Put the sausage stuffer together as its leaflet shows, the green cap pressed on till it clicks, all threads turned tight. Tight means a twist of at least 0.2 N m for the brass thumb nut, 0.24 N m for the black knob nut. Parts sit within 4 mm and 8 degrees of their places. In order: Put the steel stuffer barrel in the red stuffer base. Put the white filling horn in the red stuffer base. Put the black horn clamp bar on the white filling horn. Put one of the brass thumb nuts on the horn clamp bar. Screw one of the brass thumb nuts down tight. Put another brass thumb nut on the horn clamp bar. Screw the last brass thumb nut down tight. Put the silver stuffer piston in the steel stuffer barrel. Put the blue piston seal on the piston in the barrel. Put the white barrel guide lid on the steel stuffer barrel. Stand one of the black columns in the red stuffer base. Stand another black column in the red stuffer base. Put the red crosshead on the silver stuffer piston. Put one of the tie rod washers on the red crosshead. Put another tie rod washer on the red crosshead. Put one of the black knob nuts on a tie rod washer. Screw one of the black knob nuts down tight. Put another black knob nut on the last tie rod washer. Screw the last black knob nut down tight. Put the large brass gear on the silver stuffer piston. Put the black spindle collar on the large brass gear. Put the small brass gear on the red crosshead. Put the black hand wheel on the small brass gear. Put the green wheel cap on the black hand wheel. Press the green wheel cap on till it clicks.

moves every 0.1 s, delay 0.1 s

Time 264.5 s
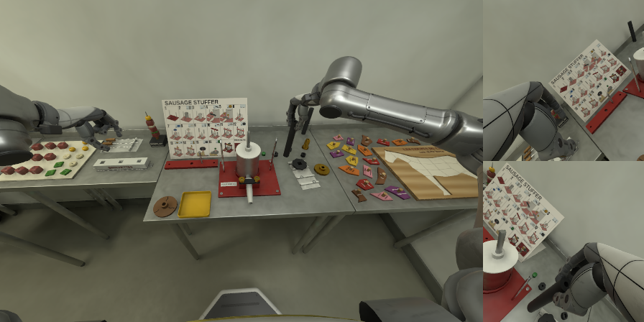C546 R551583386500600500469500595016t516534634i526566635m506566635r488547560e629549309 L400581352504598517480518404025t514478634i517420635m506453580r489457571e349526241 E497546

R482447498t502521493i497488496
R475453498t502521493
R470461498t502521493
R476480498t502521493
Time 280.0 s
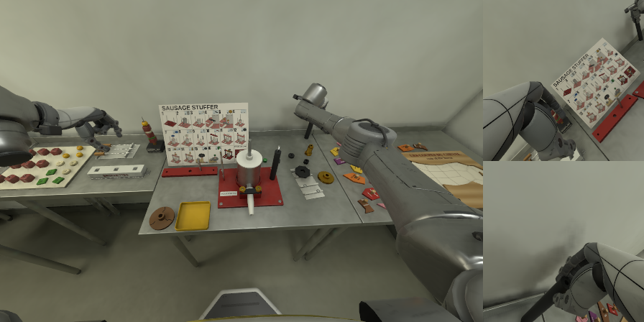C546 R599615451517597519564474572018t516532634i526567635m507567635r489545562e587569332 L400581351504598517480518404025t514478634i517420635m506453580r489457571e349526240 E497546

R467475472500489500500t502521493i498488496m499490496e539505485
R461475468500487501500t502521493r500501499
R458477468499486501500t502521493
R457479469499486501500t502522493
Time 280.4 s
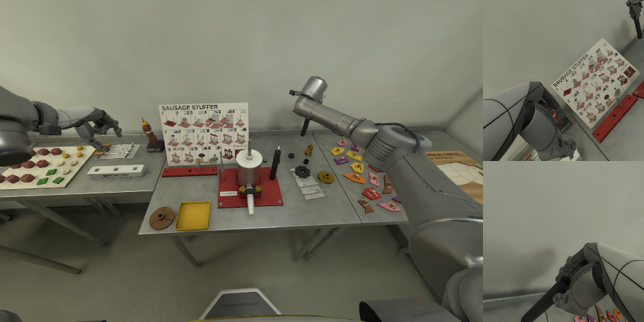C546 R585605441514596523552473581017t516532634i526566635m507566635r489546560e603570326 L400581351504598517480518404025t514478634i517420635m506453580r489457571e348525241 E497546

R456480469499486501500t502522493
R457479469499486500500t502522493e511494495
R458479468499486500500t502522493e509491497
R458479468499486501500t502522492m500491496e505492499
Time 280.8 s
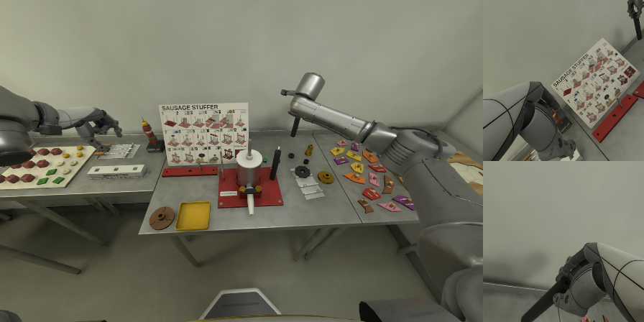C546 R567597428510596525534473590017t516532634i526566635m507566635r489546560e609568322 L400581351504598517480518404025t514478634i517420635m506453580r489457571e349526241 E497546

R457479469499486501500t502522493e502494500
R457479469499486501500t502522493e499494502
R457479469498486500500t502522493e496493504
R458478469499486500500t502522493e495491505
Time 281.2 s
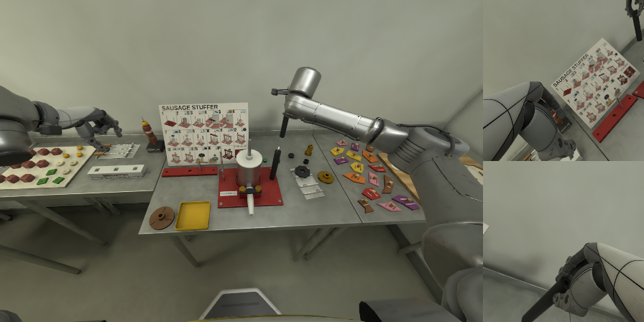C546 R546587414504596526514474596017t516532634i526566635m507566635r489546560e610566323 L400581351504598517480518404025t514478634i517420635m506453580r489457571e349526241 E497546

R457479469499485501500t502522493e493492506
R458479469499486501500t502522493e491492507
R457479469499486500500t502522493e489491508
R457479469499486500500t502522493e487491509
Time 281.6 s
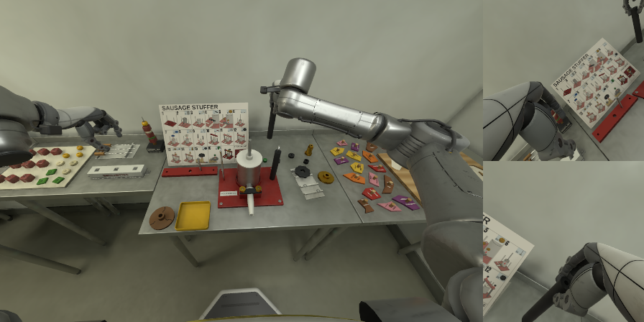C546 R530580403499597526497474596017t516532634i526566635m507566635r489546560e607562325 L400581351504598517480518404025t514478634i517420635m506453580r489457571e349526241 E497546

R457478469499486501500t502522493e485490510
R458478469499486501500t502522493i498489497
R457478468500485500500t502522493
R458479468500486500500t502522492
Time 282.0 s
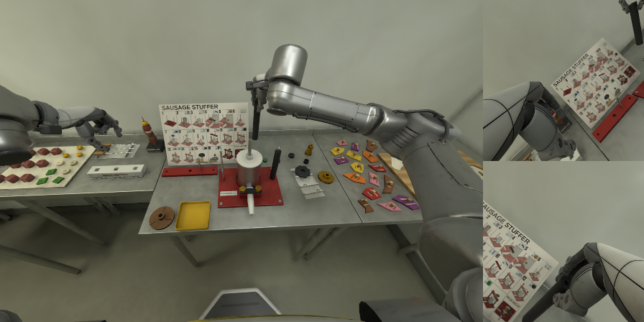C546 R509570388493597525474474593017t516532634i526566636m507566635r489546560e600558329 L400580351504598517480518404025t514478634i517420635m506453580r489457571e349526241 E497546

R458479469499486501500t502522492i498489496
R458479470499486501500t502522492
R459479470500486501500t502522493m499492497e476485510
R462482471500487500500t502522493
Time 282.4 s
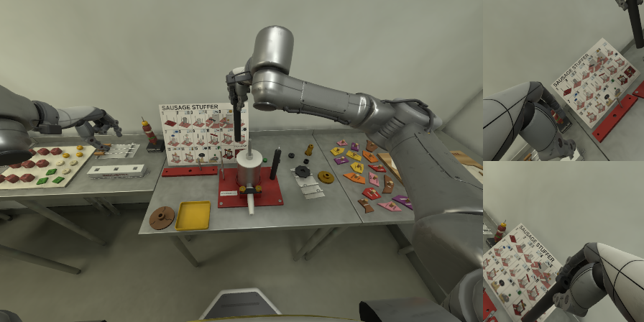C546 R492563377489597523458475587017t516532634i526566635m507566635r489546560e590552334 L400580352504598517480518404025t514478634i517420635m506453580r489457571e349526241 E497546

R468487475500489500500t502522493
R481499484500493501500t502522492
R494510493t502522492
R501510498t502522492
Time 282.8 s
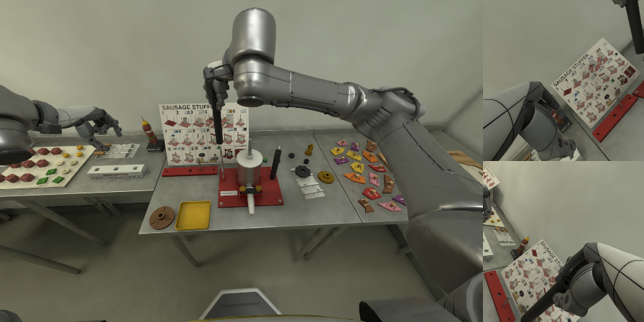C546 R481560369486597521447475581017t516533634i526566635m506566635r489546560e585552336 L400580352504598517480518404025t514478634i517420635m506453580r489457571e349526241 E497546

Rt502521493
Rt502521493
Rt501521493
R501498499t501521493
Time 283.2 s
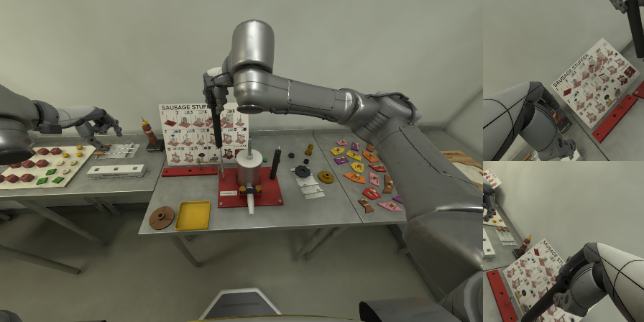C546 R480562369486597521447475581017t516533634i526566635m506566635r489546560e585552336 L400580351504598517480518404025t514478634i517420635m506453580r489457571e349526241 E497546

Rt501521493
R503499500t501521493
R503498501t501521493
Rt501521493
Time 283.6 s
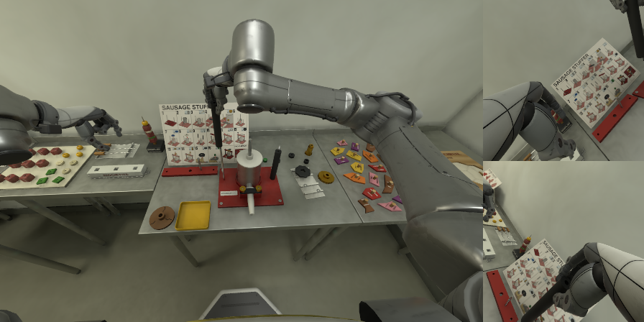C546 R481562369486597521447475581017t516533634i526566635m506566635r489546560e585552336 L400580352504598517480518404025t514478634i517420635m506453580r489457571e349526241 E497546

Rt501521493
Rt501521493
Rt501521493
R502499499499500500500t501521493
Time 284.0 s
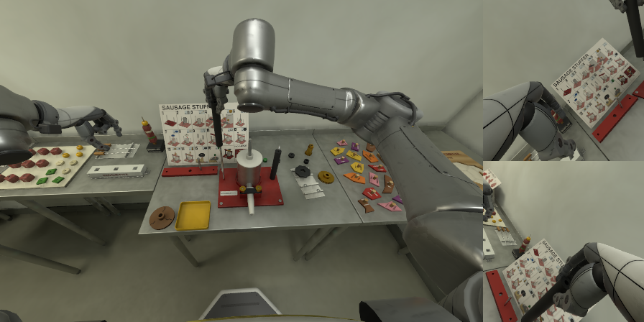C546 R481562369486597521447475581017t516533634i526566635m506566635r489546560e585552336 L400580352504598517480518404025t514478634i517420635m506453580r489457571e349526241 E497546

R501500499498500499500t501521493
R501501498497500498500t501521493
Rt501521493
Rt501521493
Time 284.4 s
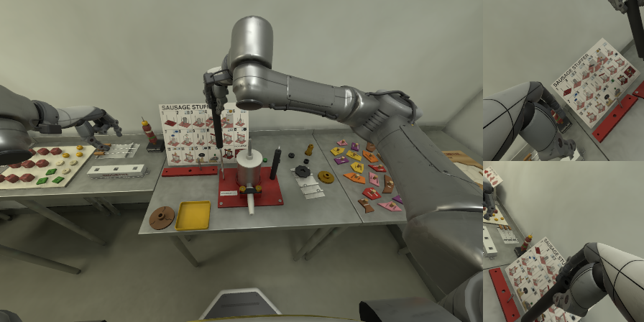C546 R481562369487598518447478582017t516533634i526566635m506566635r489546560e585551336 L400580352504598517480518404025t514478634i517420635m506453580r489457571e349526241 E497546

Rt501521493
Rt501521493
Rt501521493
Rt501521493
Rt501521493
R501500498t501521493
Rt501521493
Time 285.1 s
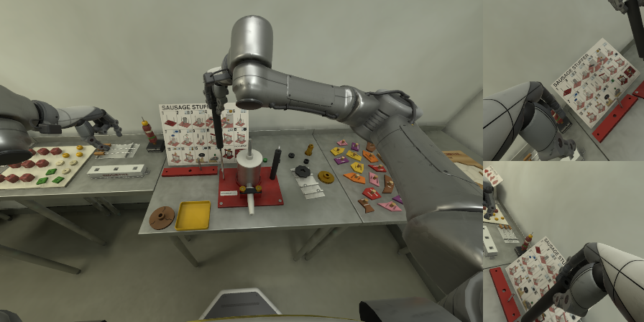C546 R481562369487598518447478582017t516533634i526566635m506566635r489546560e584552336 L400580352504598517480518404025t514478634i517420635m506453580r489457571e349526241 E497546

Rt501521493
Rt501521493
Rt501521493
R501499499t501521493
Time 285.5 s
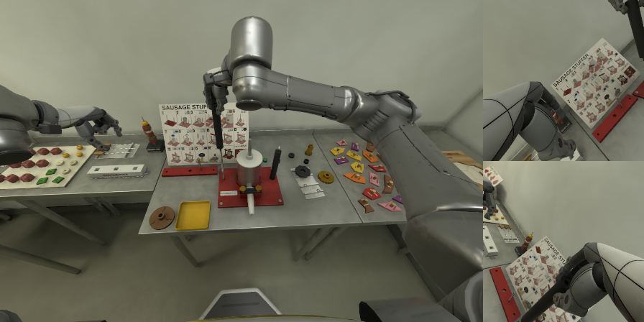C546 R481563369487598518447478582017t516533634i526566635m506566635r489546560e584552336 L400580352504598517480518404025t514478634i517420635m506453580r489457571e349526241 E497546

R501500500t500521493
R501501500t500521493
R502503499t500521493
R502504498t500521493
R502504499t500521493
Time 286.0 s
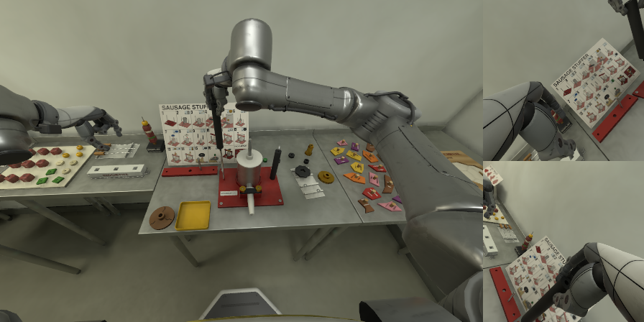C546 R481564369487598518447478582017t516533634i526566635m506566635r489546560e585553336 L400580352504598517480518404025t514478634i517420635m506453580r489457571e349526241 E497546

R501502499t500521493
Rt500521493
Rt500521493
Rt500521493
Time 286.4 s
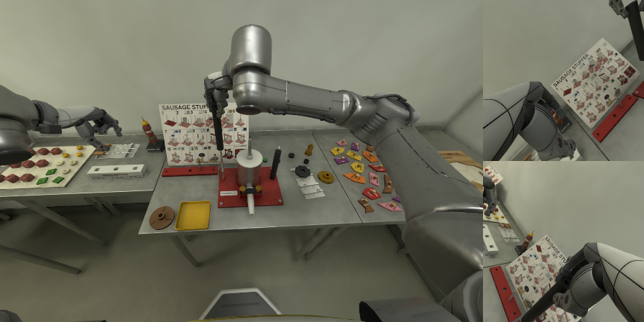C546 R481565369487598518447478582017t516533634i526566635m506566635r489546560e585553336 L400580352504598517480518404025t514478634i517420635m506453580r489457571e349526241 E497546

Rt500521493
R501505498t500521493
R501514498t500521493
R501522499t500521493
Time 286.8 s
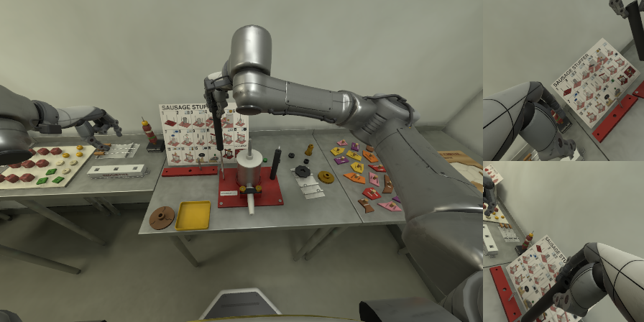C546 R481567369487598518447478582017t516533634i526566635m506566635r489546560e585556336 L400580352504598517480518404025t514478634i517420635m506453580r489457571e349526241 E497546

R502526499t500521493
R502527499t500521493
R501527499t500521493
R501527498t500521493
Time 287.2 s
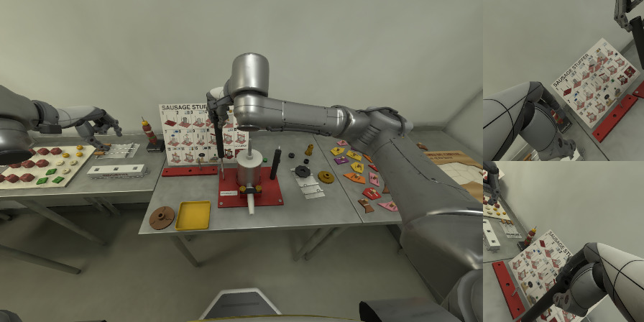C546 R481578369488598518447478582017t516533634i526566635m506566635r489546560e586564334 L400580352504598517480518404025t514478634i517420635m506453580r489457571e349526241 E497546

R501526498t500521493
R501527498t500521493e501514496
R501527499t500521493e503516495
R502527499500499500500t500521493
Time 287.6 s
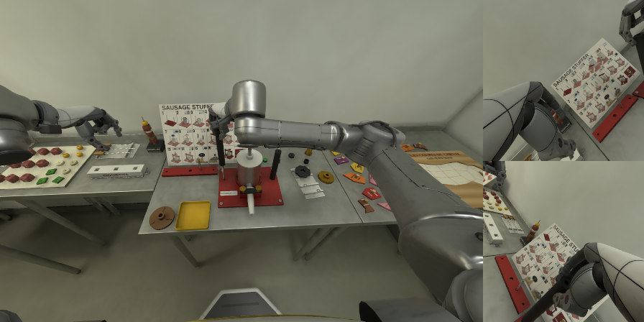C546 R481591369488598518447478582017t516533634i526566635m506566635r489546560e587571332 L400581352504598517480518404025t514478634i517420635m506453580r489457571e349526241 E497546

R502527499t500521493
R501526499t500521493
R501526498t500521493
R501527498t500521493
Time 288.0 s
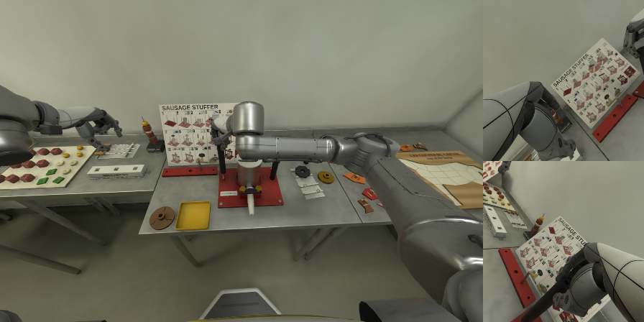C546 R481603369488598517446479581017t516533634i526566635m506566635r489546560e588580329 L400581352504598517480518404025t514478634i517420635m506453580r489457571e349526241 E497546

R501526499t499521493
R501523499t499521493
R501517498t499521493e499508497
R501509499t499521493
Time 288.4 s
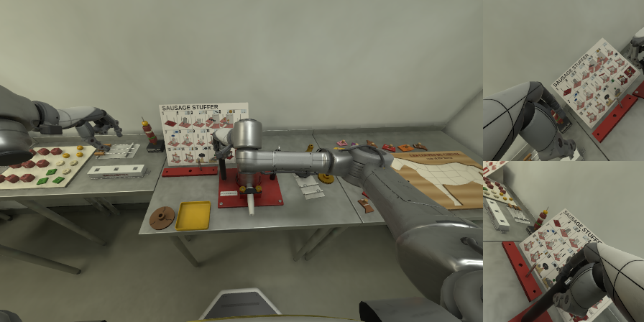C546 R481614369488598517446479581017t516533634i526566635m506566635r489546560e588586327 L400581352504598517480518404025t514478634i517420635m506453580r489457571e349526241 E497546

R501503499500500500500t499521493
Rt499521493
Rt499521493
Rt499521493
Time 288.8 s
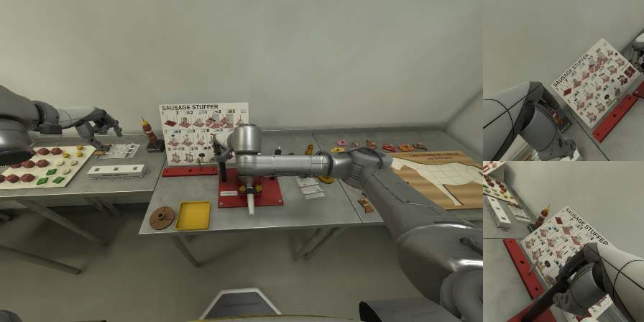C546 R481615369488598517446479581017t516533634i526566635m506566635r489546560e588586327 L400581352504598517480518404026t514478634i517420635m506453580r489457571e349526241 E497546

Rt499521493 Lt500501500i500498500m500500501
Rt499521493 Lt498508502i501490502m500501512r500501506
Rt499521493 Lt497520502i503480502m499487536r499500527
Rt499521493 Lt496526499i504474499m498454550r498472554
Rt499521493 Lt497522497i506482498m500444538r498441552
Rt499521493 Li505488497m501455516r500433528
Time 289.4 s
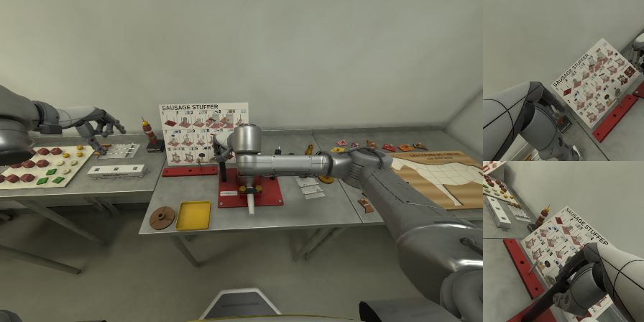C546 R481615369488598517446479581017t516533634i526566635m506566635r489546560e588586327 L400581352504598517480518404085t510504634i521393636m505414633r487431627e349526241 E497546

Rt499521493 Li504495499m502474503r501464506
Rt499521493 Lr501483498
Rt499521493 Lt500501500
Rt499520493 Lt500499500i500501500r500497499
